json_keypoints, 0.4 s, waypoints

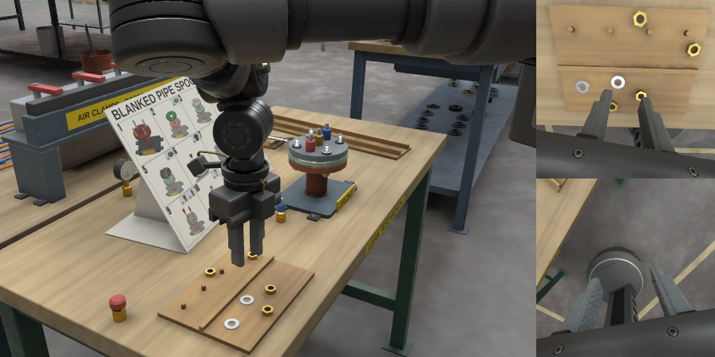R 425 -328 318, 0 0 -100, -27 -96 0, 57. L 370 435 93, 0 0 -100, 23 -97 0, 32. Base. Camera -201 807 541, 73 -53 -42, -59 -81 0
{"right": {"points": [424.9, -328.5, 438.2, 435.6, -291.1, 318.2, 414.9, -365.7, 318.2]}, "left": {"points": [369.9, 435.0, 212.9, 375.7, 409.3, 93.0, 364.0, 459.9, 92.8]}, "base": [0.0, 0.0, 0.000]}

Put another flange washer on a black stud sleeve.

{"right": {"points": [425.6, -328.6, 437.8, 436.2, -291.4, 317.8, 415.5, -366.0, 317.8]}, "left": {"points": [360.4, 443.5, 161.3, 365.8, 418.4, 41.3, 354.2, 468.4, 41.3]}}
